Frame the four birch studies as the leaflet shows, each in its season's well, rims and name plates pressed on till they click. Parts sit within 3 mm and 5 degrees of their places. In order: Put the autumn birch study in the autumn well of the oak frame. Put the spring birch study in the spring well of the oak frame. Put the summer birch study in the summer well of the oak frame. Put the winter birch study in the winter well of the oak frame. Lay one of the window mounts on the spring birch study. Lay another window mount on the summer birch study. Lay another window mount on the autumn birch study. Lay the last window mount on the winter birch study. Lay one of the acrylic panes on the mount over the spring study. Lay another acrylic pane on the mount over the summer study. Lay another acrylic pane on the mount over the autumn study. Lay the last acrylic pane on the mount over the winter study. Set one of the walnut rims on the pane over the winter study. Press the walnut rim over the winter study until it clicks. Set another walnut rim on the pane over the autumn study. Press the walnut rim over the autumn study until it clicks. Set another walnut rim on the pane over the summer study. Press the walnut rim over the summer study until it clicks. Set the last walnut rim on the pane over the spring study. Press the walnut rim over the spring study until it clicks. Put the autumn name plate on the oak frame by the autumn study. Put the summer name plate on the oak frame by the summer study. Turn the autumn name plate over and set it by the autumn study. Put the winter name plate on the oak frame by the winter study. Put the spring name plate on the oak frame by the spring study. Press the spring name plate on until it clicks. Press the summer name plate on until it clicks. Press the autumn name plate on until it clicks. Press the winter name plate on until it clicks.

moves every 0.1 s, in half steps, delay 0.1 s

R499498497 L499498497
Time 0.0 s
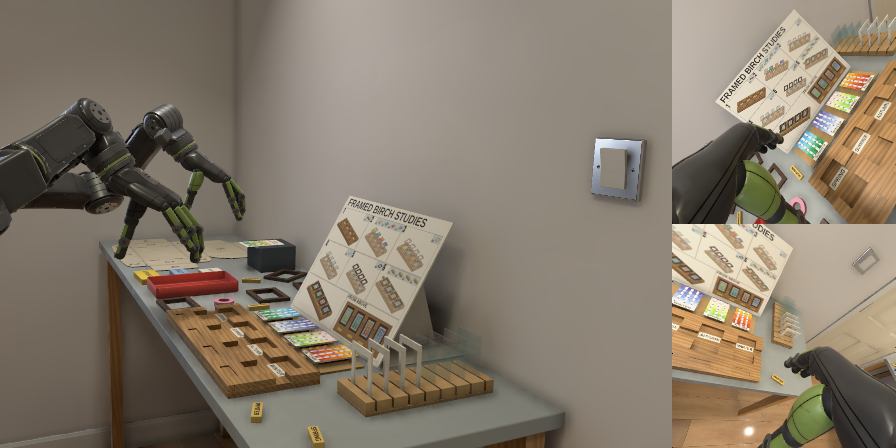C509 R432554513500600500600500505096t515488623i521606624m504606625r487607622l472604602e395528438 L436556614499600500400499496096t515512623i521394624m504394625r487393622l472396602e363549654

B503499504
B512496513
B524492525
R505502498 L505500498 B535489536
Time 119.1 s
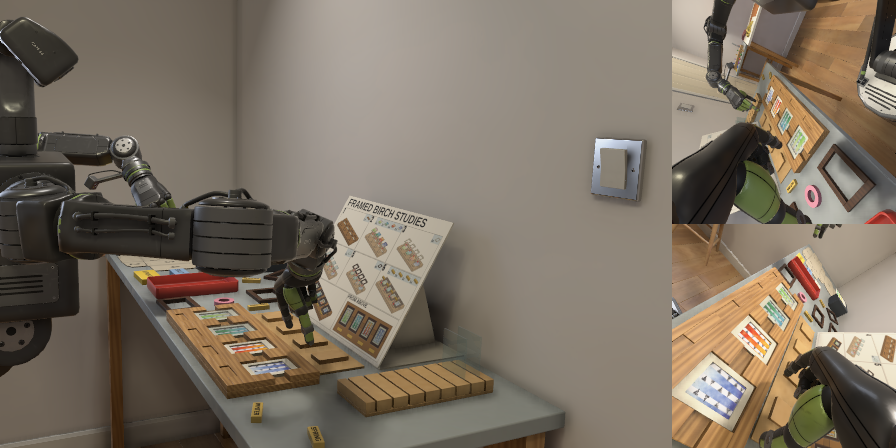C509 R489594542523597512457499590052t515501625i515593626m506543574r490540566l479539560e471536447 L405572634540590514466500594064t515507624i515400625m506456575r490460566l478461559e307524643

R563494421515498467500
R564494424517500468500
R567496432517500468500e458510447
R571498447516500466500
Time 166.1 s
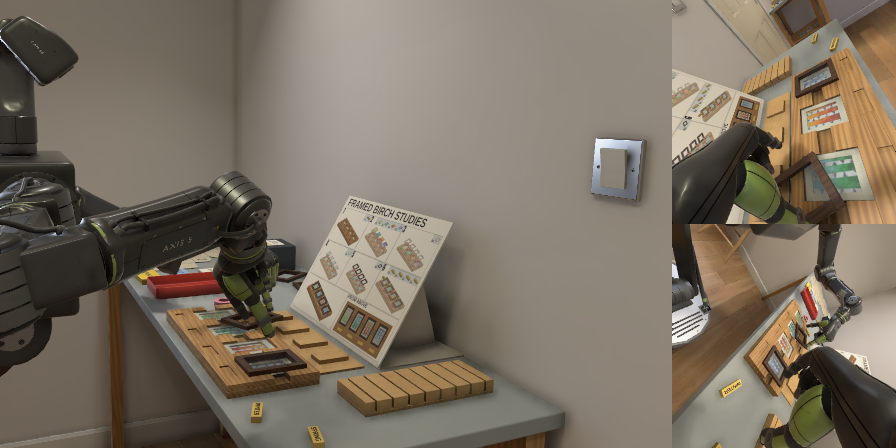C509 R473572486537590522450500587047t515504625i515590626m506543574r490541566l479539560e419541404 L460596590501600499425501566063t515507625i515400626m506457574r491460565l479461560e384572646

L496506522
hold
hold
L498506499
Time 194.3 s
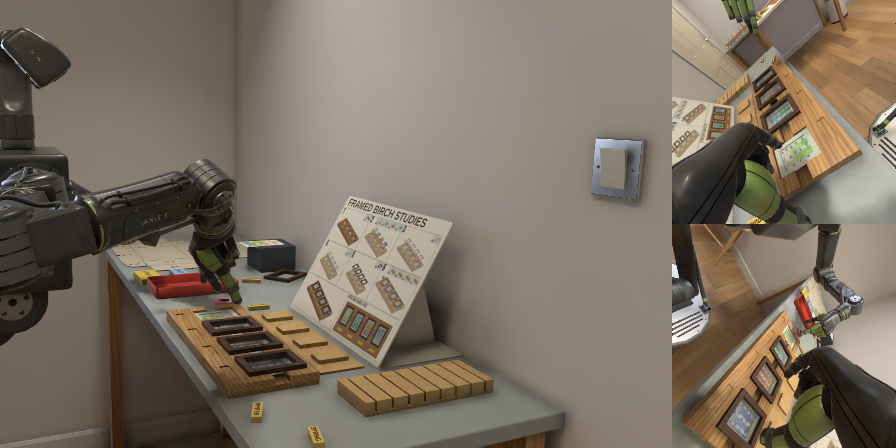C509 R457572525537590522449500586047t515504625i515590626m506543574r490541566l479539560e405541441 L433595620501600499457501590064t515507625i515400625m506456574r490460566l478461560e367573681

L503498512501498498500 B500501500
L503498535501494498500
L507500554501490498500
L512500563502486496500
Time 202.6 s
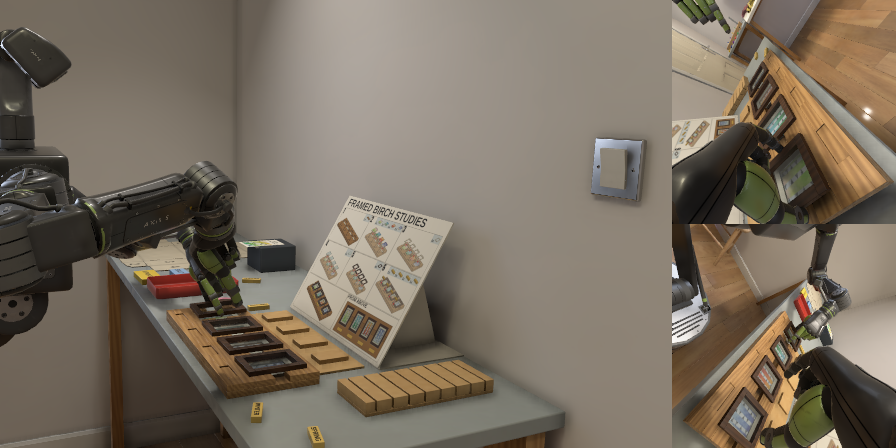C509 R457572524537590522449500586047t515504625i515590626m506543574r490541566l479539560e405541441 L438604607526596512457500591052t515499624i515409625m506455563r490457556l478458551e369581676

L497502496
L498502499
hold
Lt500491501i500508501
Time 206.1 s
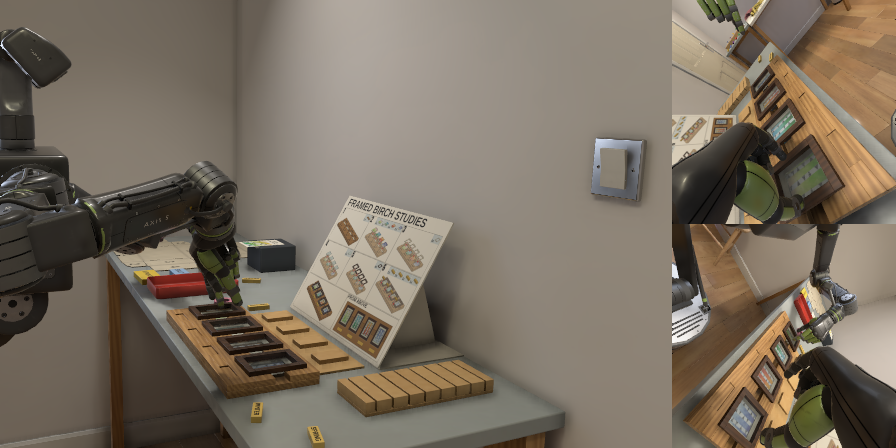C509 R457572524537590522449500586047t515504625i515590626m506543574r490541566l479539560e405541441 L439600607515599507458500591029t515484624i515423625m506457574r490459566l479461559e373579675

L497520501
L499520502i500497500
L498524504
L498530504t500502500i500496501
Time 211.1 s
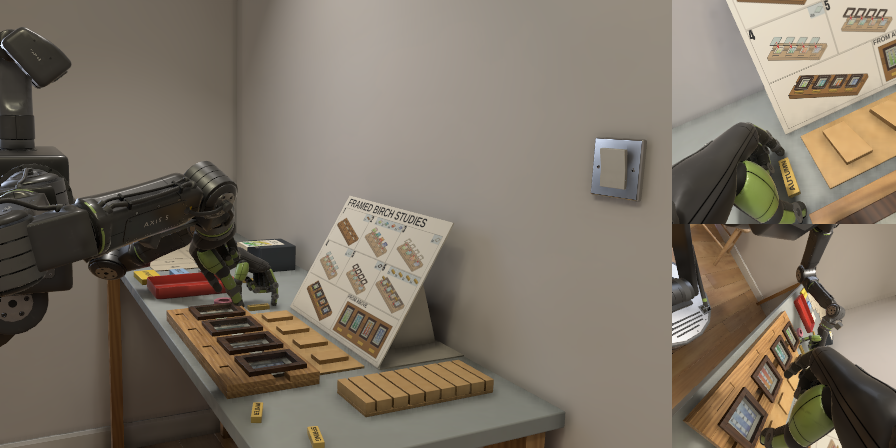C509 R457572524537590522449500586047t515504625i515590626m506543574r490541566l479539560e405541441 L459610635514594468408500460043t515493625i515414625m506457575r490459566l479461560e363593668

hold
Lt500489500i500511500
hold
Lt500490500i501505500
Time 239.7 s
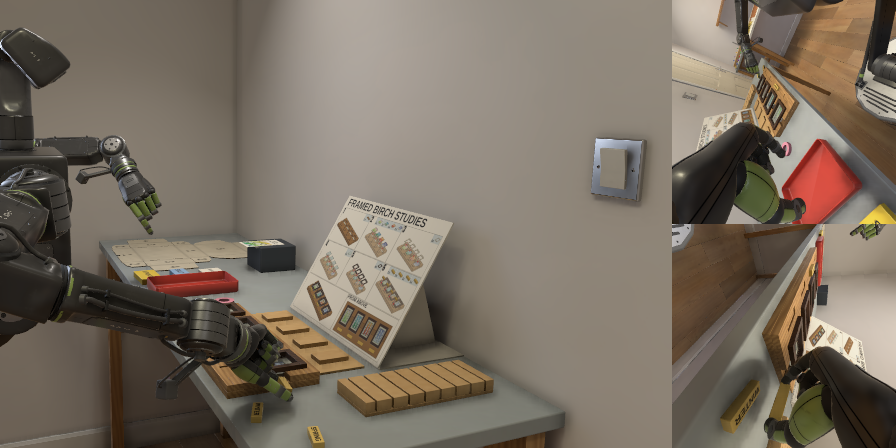C509 R482606507571565525468499595030t515515624i515576625m506545563r490542556l478542551e397545440 L386573671539591513466501594038t515489625i515418625m506456574r490459566l479461560e289532680

R503504499
R501500503500500500500
hold
hold
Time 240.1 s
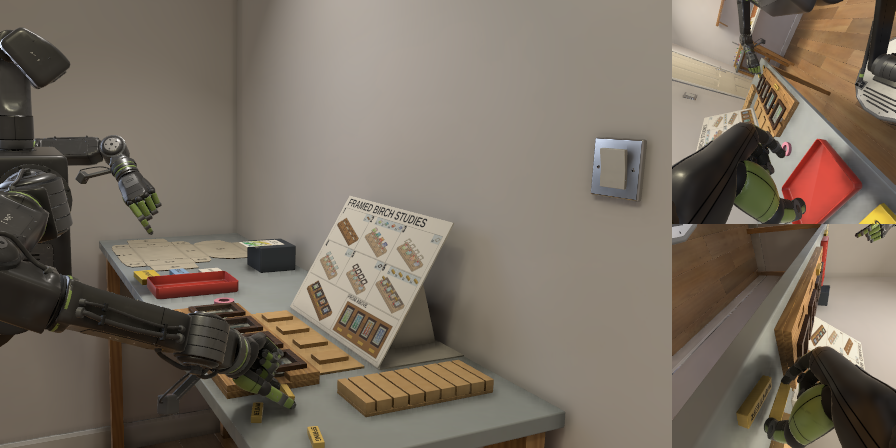C509 R483608506574563526468499595030t515515624i515576625m506545563r490542556l478542551e397546440 L386573671539591513466501594038t515489625i515418625m506456574r490459566l479461560e289532680

R500498500
hold
R502500501
R502504501501502498500
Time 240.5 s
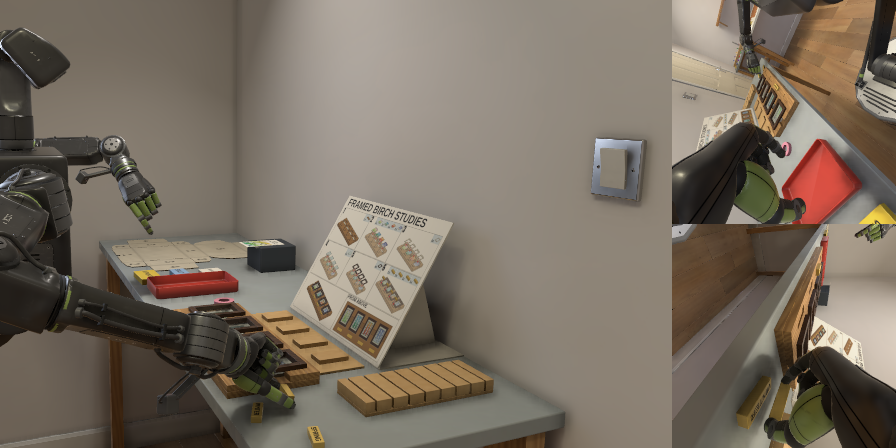C509 R483608506574563526468499595030t515515624i515576625m506545563r490542556l478542551e397546440 L386573671539591513466501594038t515489625i515418625m506456574r490459566l479461560e289532680

R504508502
R504508502503502499500
R504506502
R503502499501500498500
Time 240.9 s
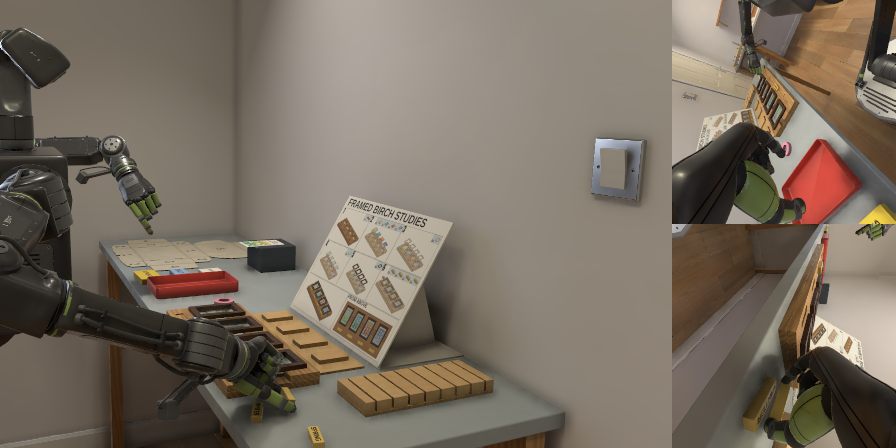C509 R483610506574562525469498595030t515515624i515576625m506545563r490542556l478542551e397547440 L386574671539591513466501594038t515489625i515418625m506456574r490459566l479461560e289532680

Rt500505500i501495500
Rt501500500i500499500
Rt500498500i500502500
Rt500496500i500504500
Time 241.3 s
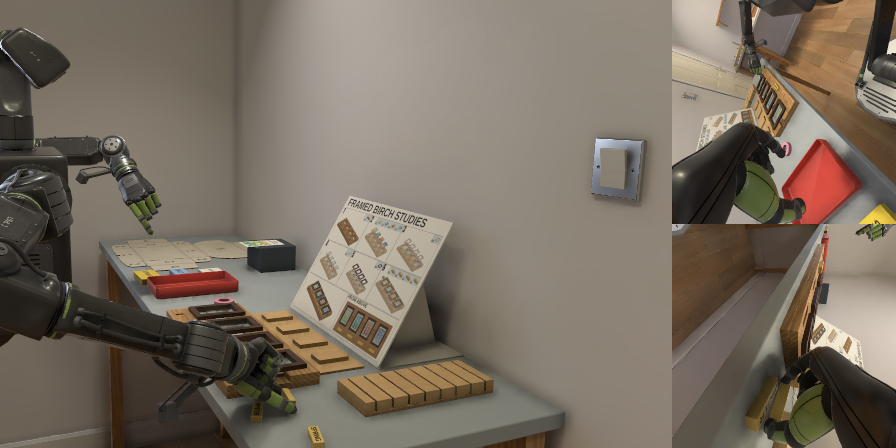C509 R483610506575561526469498595032t515514625i515576625m506545563r490542556l478542551e397548440 L386573671539591513466501594038t515489625i515418625m506456574r490459566l479461560e289532680

Rt500492500i500509500m500499503r500499502l500499501
Rt500494500m500499506r501497503l501497503
Rt500497500m500500506r500499506l500499504
Rm500500506r500499504l501499503
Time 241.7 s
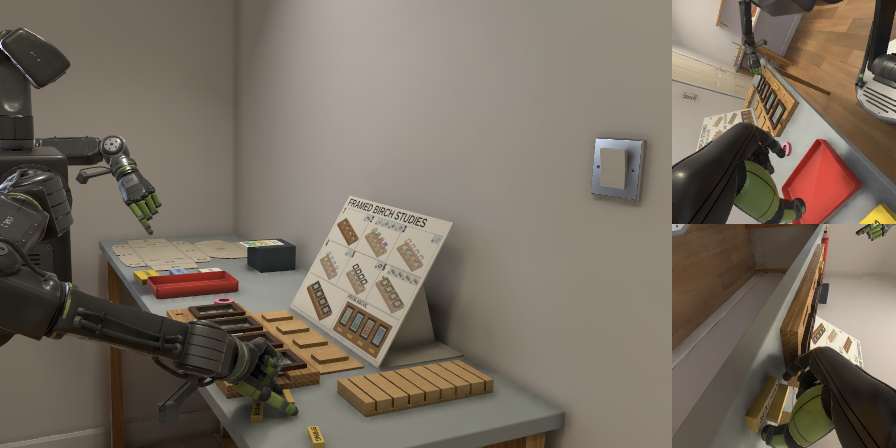C509 R483610506575561526469498595042t515508625i515585625m506544567r490540559l478540553e397548440 L386573671539591513466501594038t515489625i515418625m506456574r490459566l479461560e289532680

R502492501m500500505r500500503l500501504
R502480501m500499504r500500502l501499504
R502470501499500502500r500500502l501499504
R501468503497500505500r500500502
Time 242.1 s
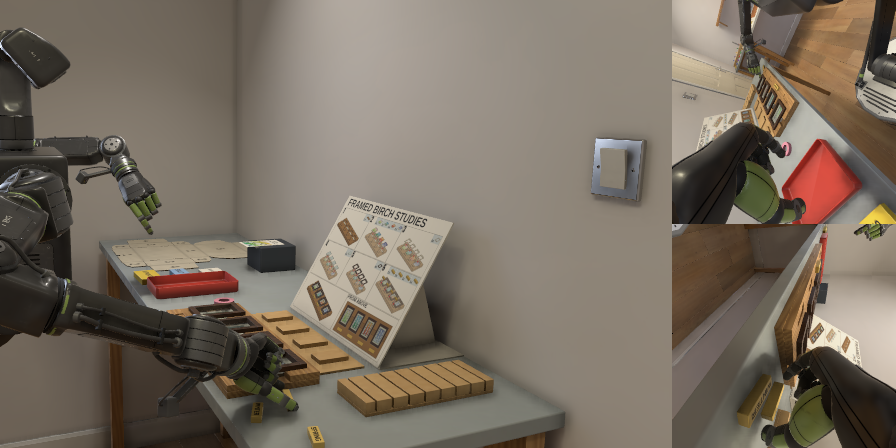C509 R484607506575561526469498595042t515508625i515586625m506543573r490540563l479539558e397547440 L386573671539591513466501594038t515489625i515418625m506456574r490459566l479461560e289532680

R501476503497500512500m500500501r500500502l500500501
R505486503495500520500r500500502
R508494502491500527500
R508496502490500531500
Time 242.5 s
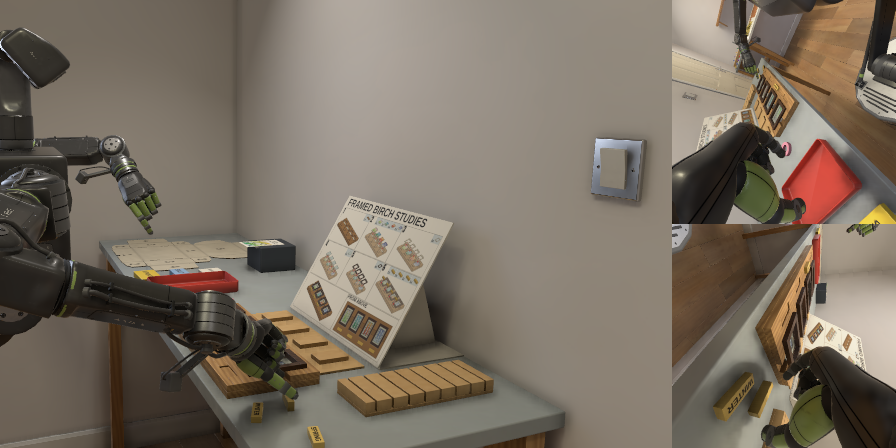C509 R483603506567570524469498595042t515508625i515586625m506543574r490540565l479539559e398543440 L386573671539591513466501594038t515489625i515418625m506456574r490459566l479461560e289532680

R508494502488500534500
R508494502487500536500
R508494502487500536500
R508494502489500537500
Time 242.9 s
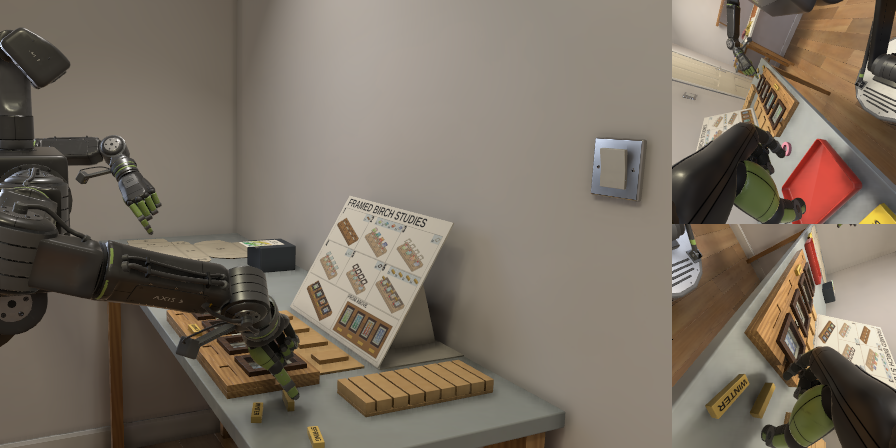C509 R484603506547587517469498595042t515508625i515586625m506543574r490540566l479539559e408540442 L386574671539591513466501594038t515489625i515418625m506456574r490459566l479461560e289532680

R509494504489502537500
R509496504487502536500
R508496502487500536500
R508496502488500534500
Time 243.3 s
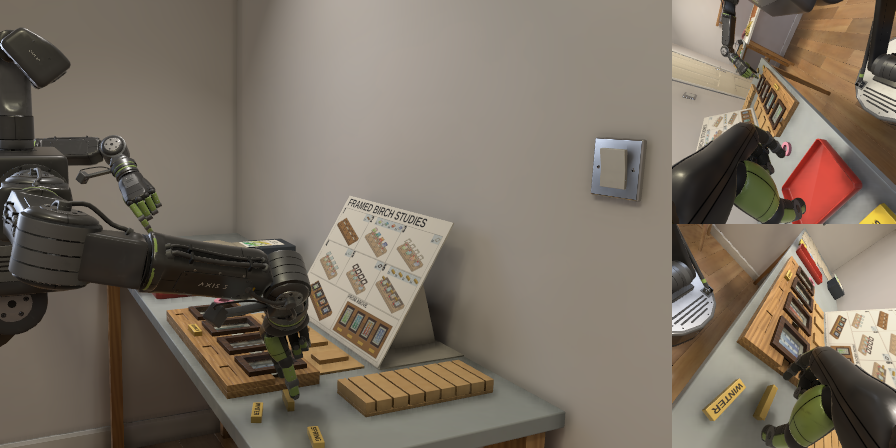C509 R485603506521597509470498595042t515508625i515586625m506543574r490540566l479539559e419540447 L386574671539591513466501594038t515489625i515418625m506456574r490459566l479461560e289532680

R509496504488500534500
R509496504487500536500
R507498503489500537500
R507498503489500537500
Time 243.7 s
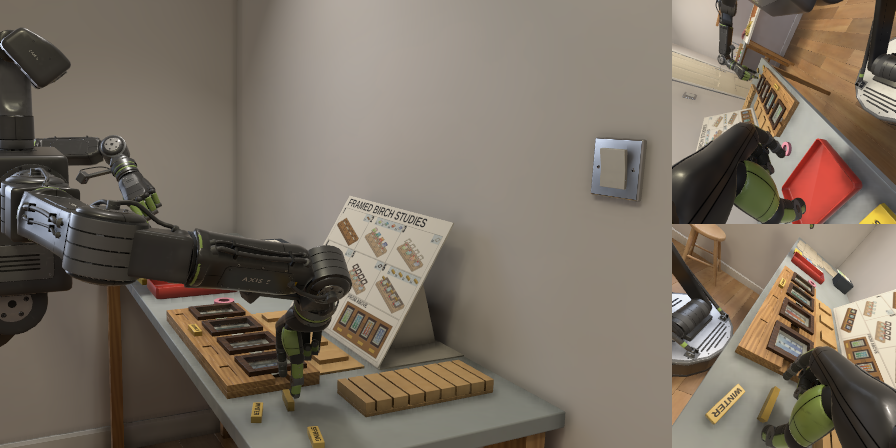C509 R486602506494600500470498595042t515508625i515586625m506543574r490540566l479539559e432541454 L386574671539591513466501594038t515489625i515418625m506456574r490459566l479461560e289532680

R508498502488500534500e554496548
R508498502488500534500e547500554
R508498502490500531500e542504551
R504502502491498524500e535508543 Le502502501
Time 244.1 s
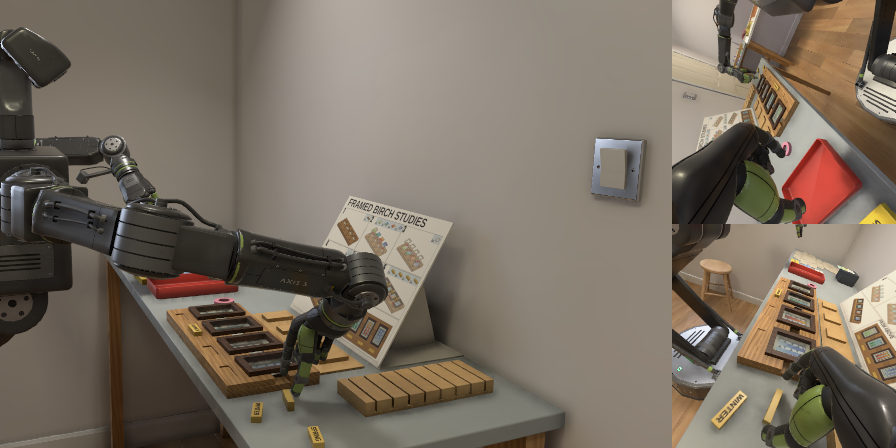C509 R486602506468594492471498596042t515508625i515586625m506543574r490540566l479539559e443541465 L386573671539591513466501594038t515489625i515418625m506456574r490459566l479461560e289532680

R504500502492498521500
R502498501494500517500
R502498501497500512500
R500498500497500505500
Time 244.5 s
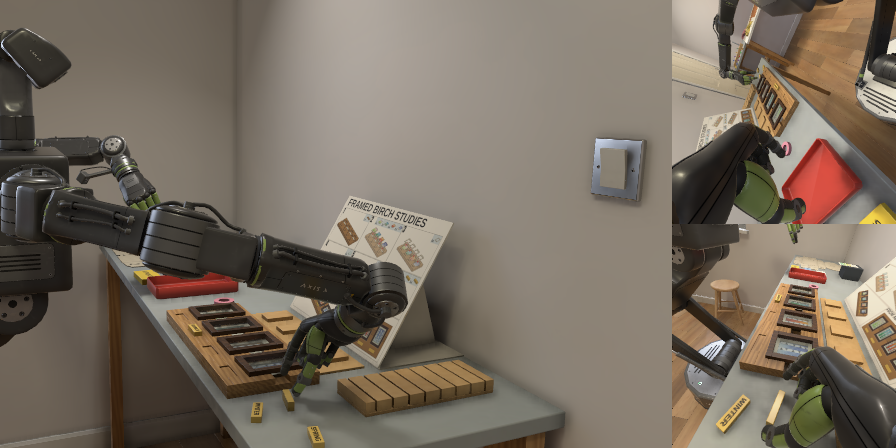C509 R487602507454588488470498595042t515508625i515586625m506543574r490540566l479539559e450543474 L386574671539591513466501594038t515489625i515418625m506456574r490459566l479461560e289532680

hold
hold
R498506499500504500500
R498516499500508500500
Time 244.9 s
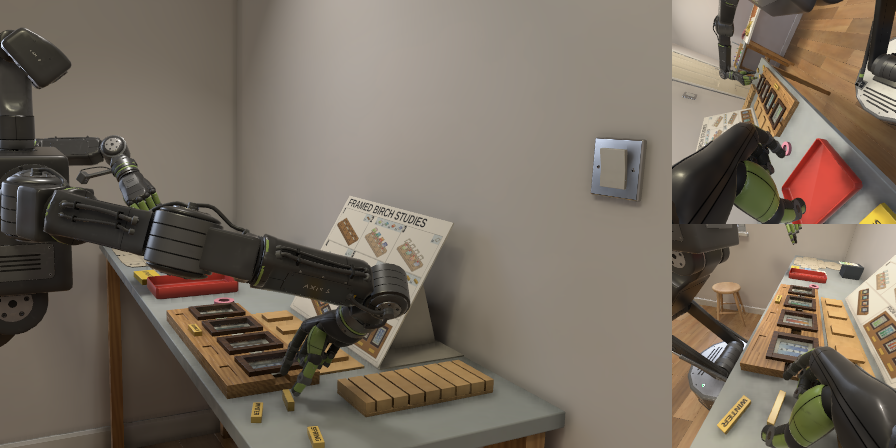C509 R487602507453587487471498596042t515508625i515586625m506543574r490540566l479539559e450543475 L386574671539591513466501594038t515489625i515418625m506456574r490459566l479461560e289532680

R500524500500510500500
R500530500501508498500
R500528500501506498500
R498522499
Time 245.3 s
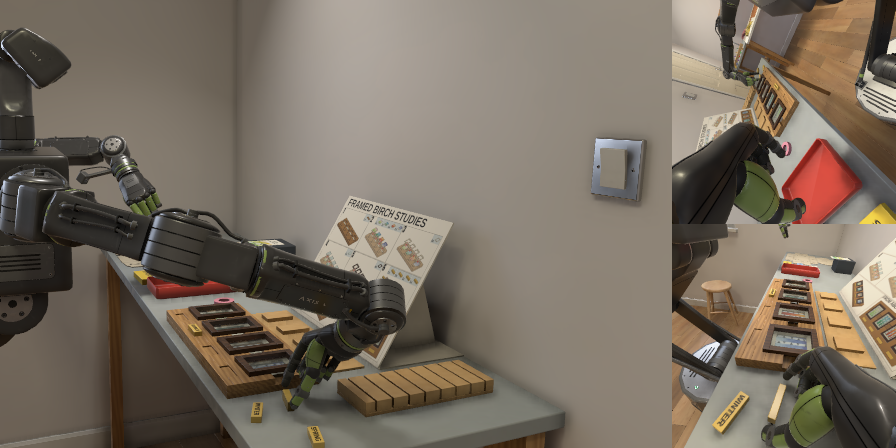C509 R487608507452587490477498597042t515508625i515586625m506543574r490540566l479539559e450546475 L386574671539591513466501594038t515489625i515418625m506456574r490459566l479461560e289532680

hold
R499502502
hold
R498500499t499511500i500489500
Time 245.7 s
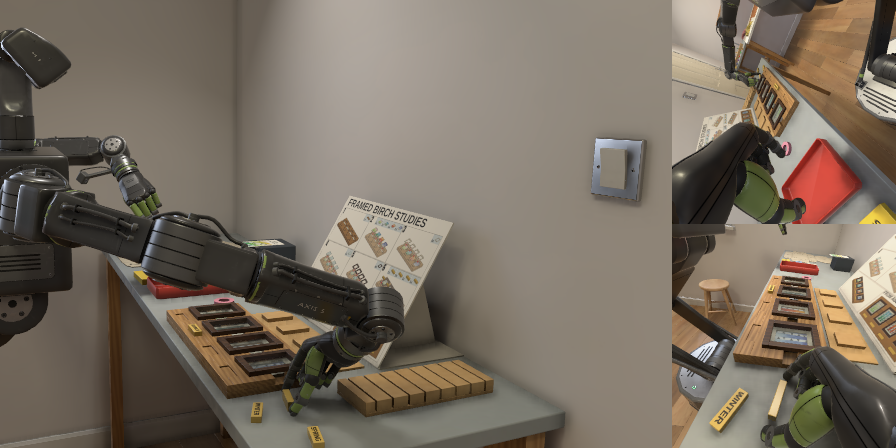C509 R487610507452587490478498597043t516507625i515586625m506543574r490540566l479539559e450547475 L386574671539591513466501594038t515489625i515418625m506456574r490459566l479461560e289532680

hold
Ri500495500
Rt499499500i500498500
Rt499503499i500494499m500500498r500501499l500500499
Rt499506499i501490499m500500497r500500497l501500497
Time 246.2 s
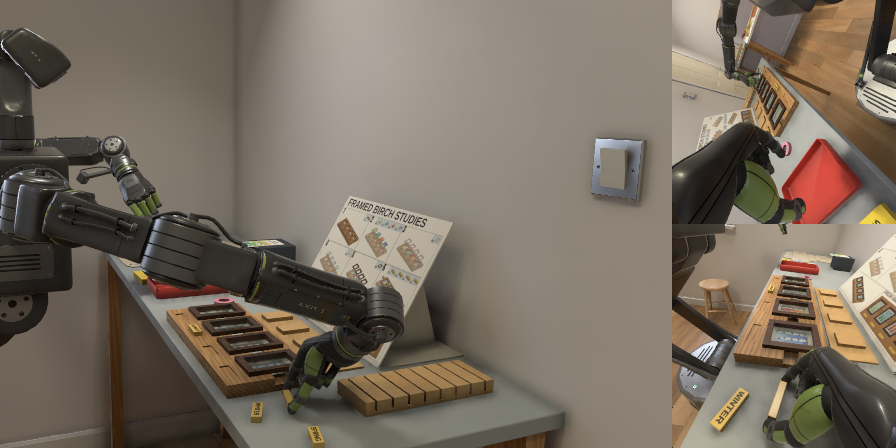C509 R486610507452587490478499597031t516514625i515577626m506543574r490540566l479539559e450547475 L386574671539591513466501594038t515489625i515418625m506456574r490459566l479461560e289532680

Ri501492499m500500497
Rt499510499i501491499m500500497r500500497l501501497
Rt499509499m500500497r500500497l501501497
Rm500500497r500500497
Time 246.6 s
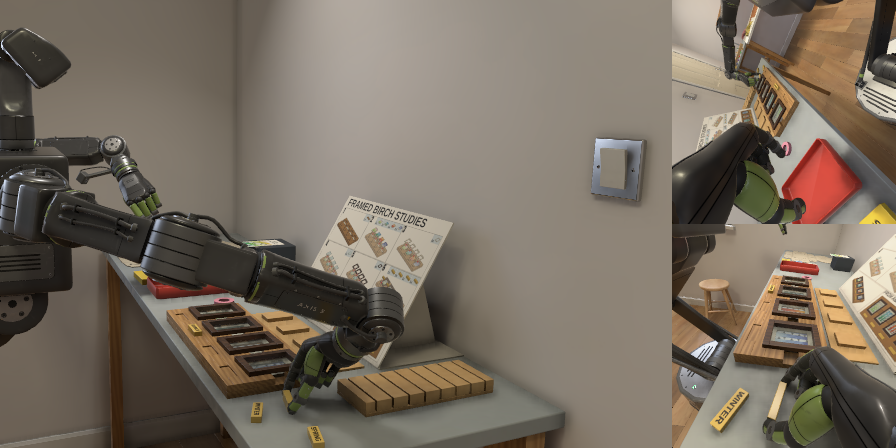C509 R486610507452587490478498597030t516514624i515574625m506543570r490540562l479540556e450547475 L386574671539591513466501594038t515489625i515418625m506456574r490459566l479461560e289532680

Rm500500497r500500497l500500498
R500498500501500498500
R499492502503500493500m500500497r500501497l500500498
R497486501504500487500
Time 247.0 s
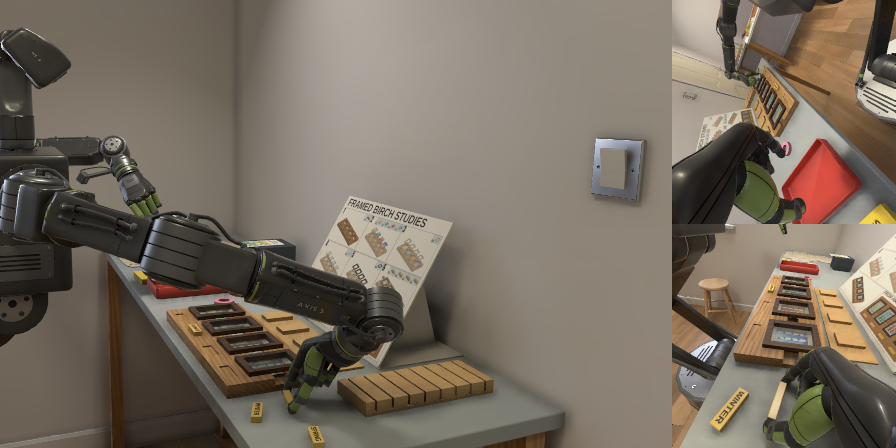C509 R487610507453588491478498597030t516514624i515575625m506543567r490540559l479540553e450547475 L386574671539591513466501594038t515489625i515418625m506456574r490459566l479461560e289532680

R496482498504500482500t500509499m500500497l500501498
R495482497507498477500
R495486497509498471500m500501498r499501499l500501499
R494490495509500467500
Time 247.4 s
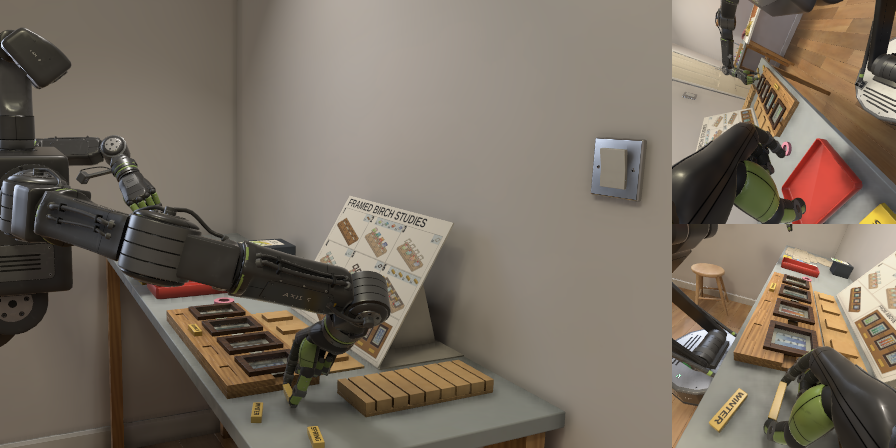C509 R486607507468594494476498597030t515514624i515575625m506543564r490541557l478541551e444544467 L386574671539591513466501594038t515489625i515418625m506456574r490459566l479461560e289532680

R494494495509500467500
R493498497509500467500m500501500r500502499l500501500
R493500497510500465500
R494500495510500465500
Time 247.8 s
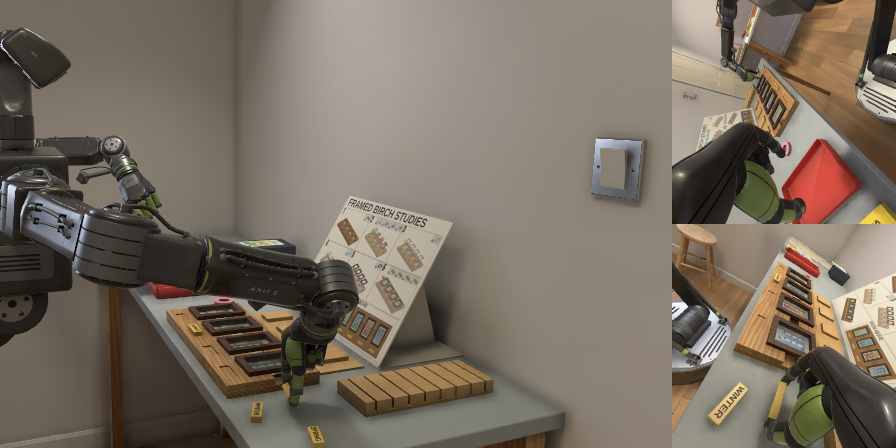C509 R486606506493600501476498597031t515514624i515575625m506545563r490543556l478542551e434542457 L386574671539591513466501594038t515489625i515418625m506456574r490459566l479461560e289532680

R494500495510498465500
R493500497510498465500t501509500
R493500497510500465500
R495500497508500464500
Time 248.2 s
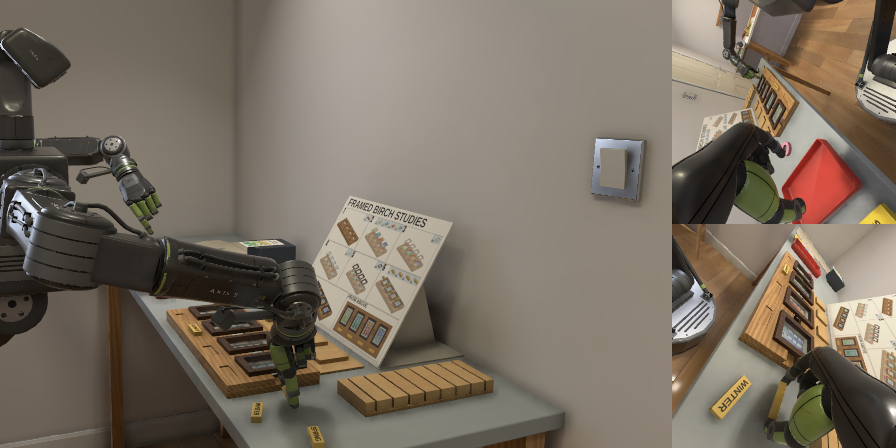C509 R486606505520598508474497597031t515514625i515575625m506545563r490543556l478542551e423541449 L386574671539591513466501594038t515489625i515418625m506456574r490459566l479461560e289532680

R495502496508500466500
R494502495509498467500
R494504495510498465500e451502481 Le502500501
R495504497510500465500e453504486
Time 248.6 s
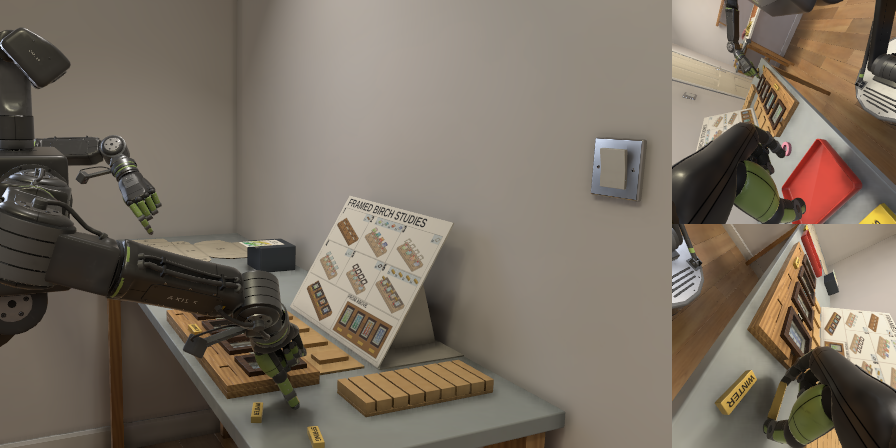C509 R485607504545588514473498596031t516514625i515575625m506545563r490543556l478542551e412539444 L386574671539591513466501594038t515489625i515418625m506456574r490459566l479461560e289532680

R496502498509500467500
R496502498508498470500
R496504498507498472500
R497504496507500477500
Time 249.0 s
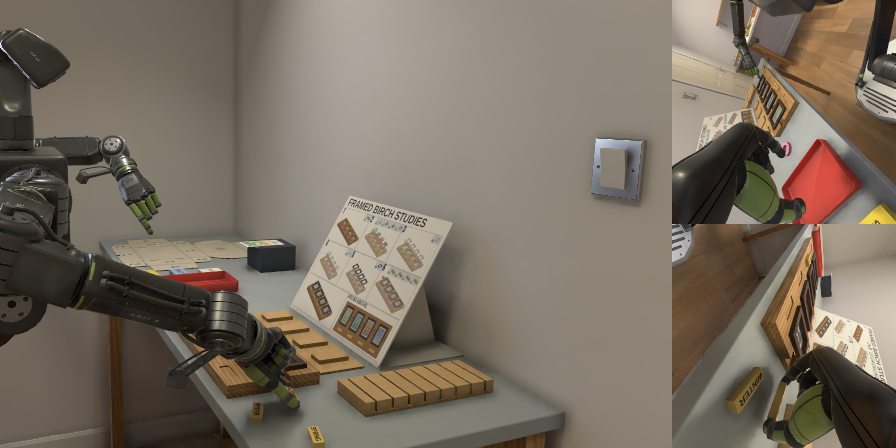C509 R485607504565574520473498596031t516514625i515575625m506545563r490543556l478542551e404540441 L386573671539591513466501594038t515489625i515418625m506456574r490459566l479461560e289532680

R498504499505500480500e473524496
R500504500504498487500
R500508500502498492500t501509499
R500512500
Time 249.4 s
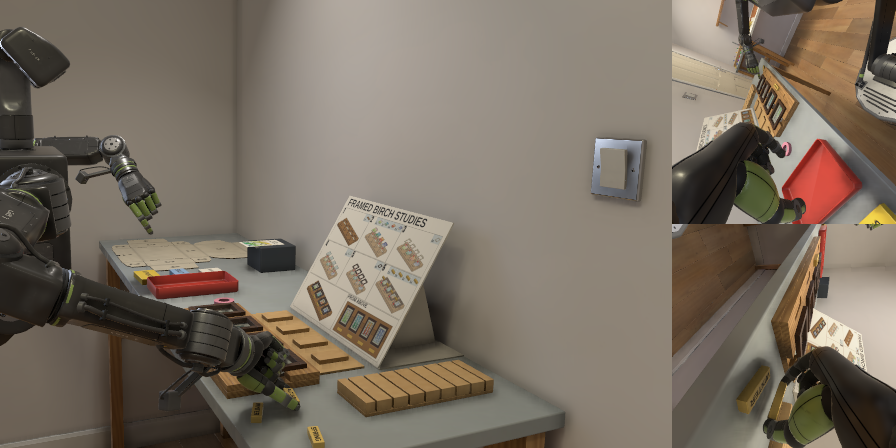C509 R485607503574564522472499596031t516514625i515575625m506545563r490543556l478542551e398544440 L386573671539591513466501594038t515489625i515418625m506456574r490459566l479461560e289531680

R501510503
R502508501
hold
Rt500505499i500496499
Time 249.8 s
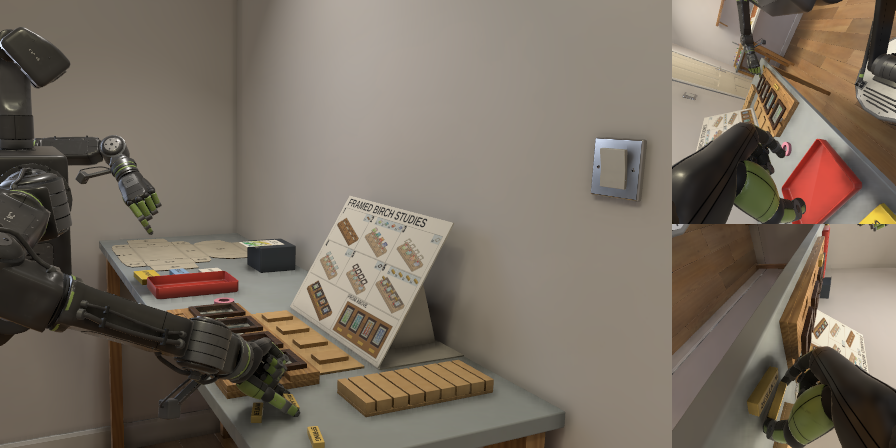C509 R485610503574563522472499596031t516514625i515575625m506545563r490543556l478542551e398545440 L386574671539591513466501594038t515489625i515418625m506456574r490459566l479461560e289531680

Rt501500500i500499500
Rt500498500i500502500
Rt500496500i500504500
Rt499492500i500511500m500499503r500499502l500499501
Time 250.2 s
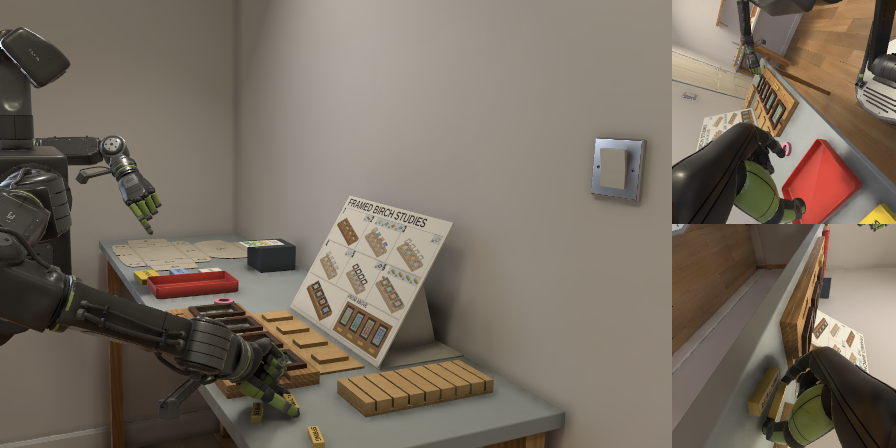C509 R485610503574563522472499596033t516512625i515577625m506545563r490543556l478542551e398545440 L386574671539591513466501594038t515489625i515418625m506456574r490459566l479461560e289531680

Rt499494500i500509500m500499506r500497503l501498505
Rt499498500m500498507r500499505l500499503
Ri500501500m500499507r500499503l501499505
R501492503m500500505l501499504
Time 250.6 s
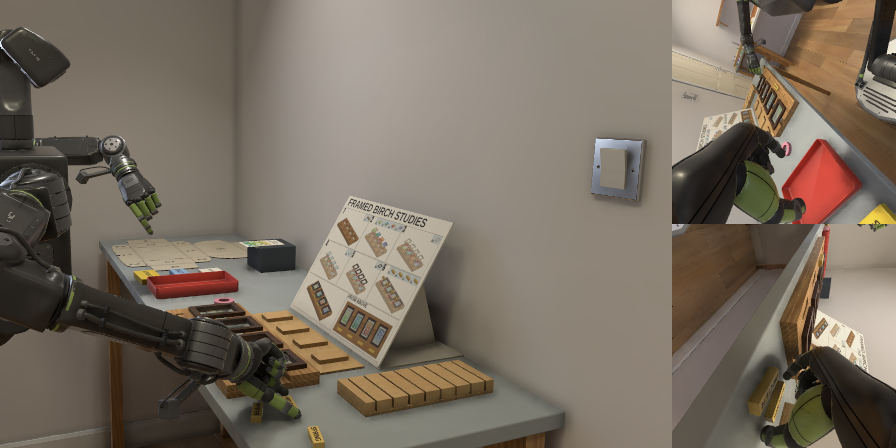C509 R485610503574563522472499596043t515507625i515586625m506543570r490541560l478540555e398545440 L386573671539591513466501594038t515489625i515418625m506456574r490459566l479461560e289531680

R501480503r500499505
R502472501501500503500l500499502
R503470499498500508500m500500501r500500504l500500502
R503478499496500513500
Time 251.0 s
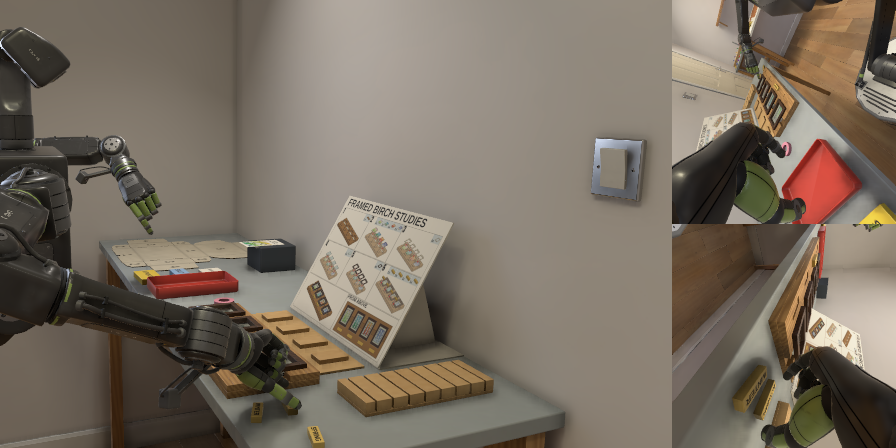C509 R485605503573564522472498596042t515508625i515586625m506544573r490540565l479539559e398544440 L386573671539591513466501594038t515489625i515418625m506456574r490459566l479461560e289531680

R505488503494500522500
R507492503491500529500
R507492503489502532500
R506492501490502535500
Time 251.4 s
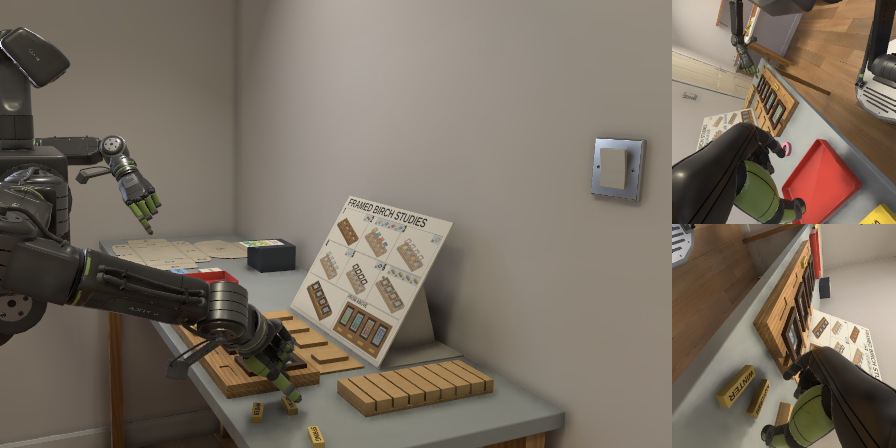C509 R485603504560577519472499596042t515508625i515586625m506543574r490540566l478539560e402540440 L386573671539591513466501594038t515489625i515418625m506456574r490459566l479461560e289531680

R506494501491500538500
R507494503491500538500
R507494503489500537500
R508494502489500537500
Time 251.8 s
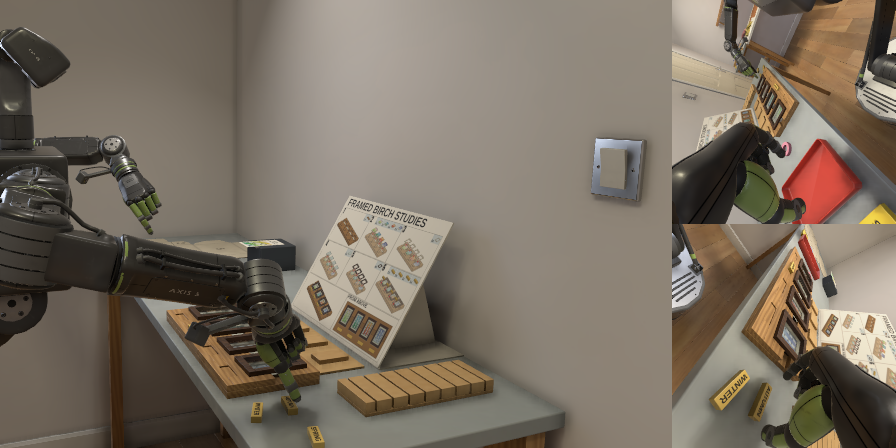C509 R485603504537592513473498596042t515508625i515586625m506543574r490540566l478539560e412539443 L386574671539591513466501594038t515489625i515418625m506456574r490459566l479461560e289531680

R507494503490500535500
R507494503490500531500
R505496503491500527500
R505496503494502522500
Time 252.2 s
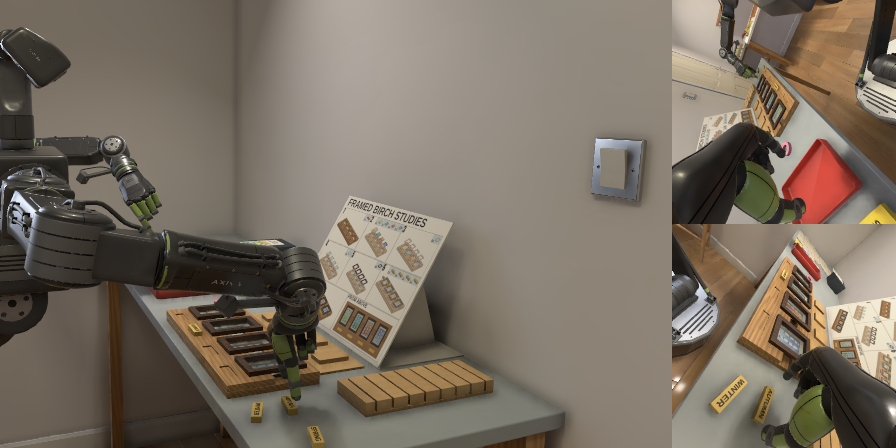C509 R486602504512599505473498596042t515508625i515586625m506543574r490540566l478539560e423540449 L386574671539591513466501594038t515489625i515418625m506456574r490459566l479461560e289531680

R504496502494500517500
R502496501497500512500
hold
hold
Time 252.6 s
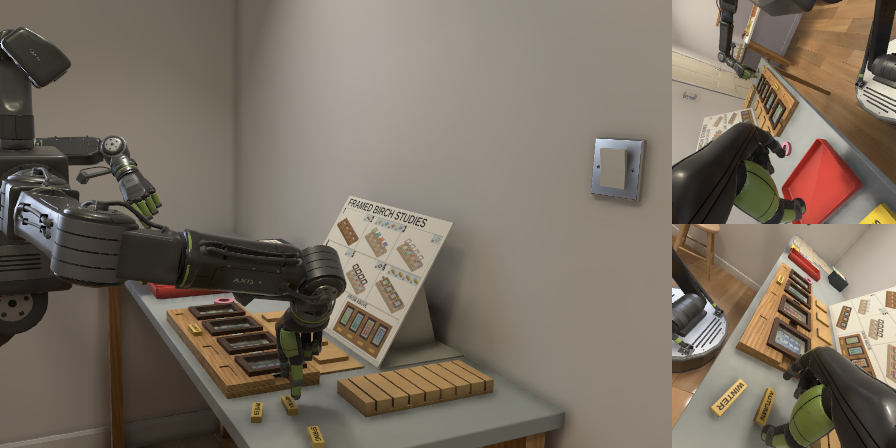C509 R486601504501600502473498596042t515508625i515586625m506543574r490540566l478539560e429541452 L386574671539591513466501594038t515489625i515418625m506456574r490459566l479461560e289531680

hold
R501510498500498500500
R499520497500496500500
R499526497500496500500
R499528497500496500500
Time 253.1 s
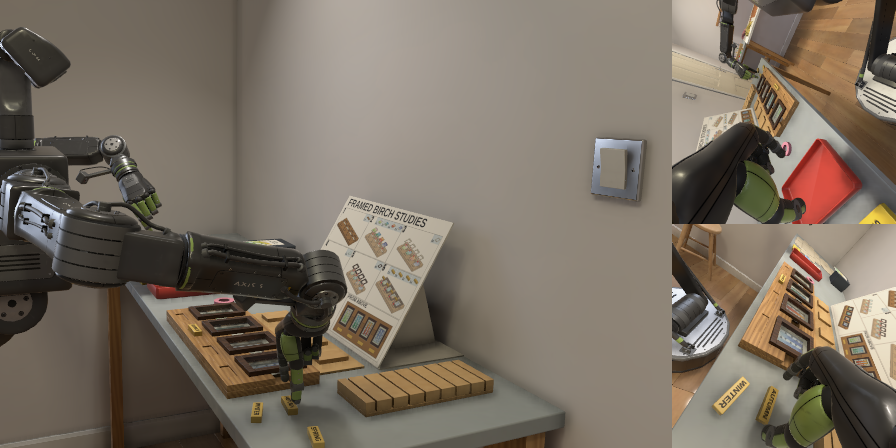C509 R486604503501600502472498596042t515508625i515586625m506543574r490540566l478539560e429541453 L386574671539591513466501594038t515489625i515418625m506456574r490459566l479461560e289531680

R501526498
R500520500
R500510500
R500502500
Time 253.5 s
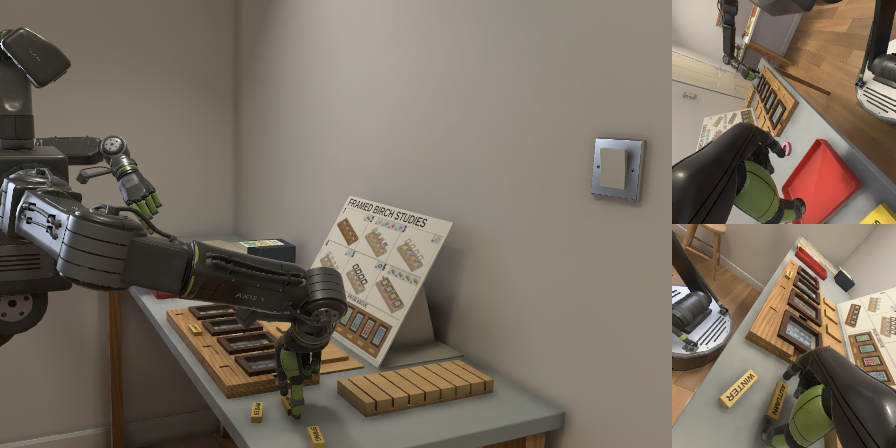C509 R486609503500600502470498595042t515508625i515586625m506543574r490540566l478539560e431542454 L386574671539591513466501594038t515489625i515418625m506456574r490459566l479461560e289531680

hold
Rt500510500i500489500
hold
Rt500510500i500495500
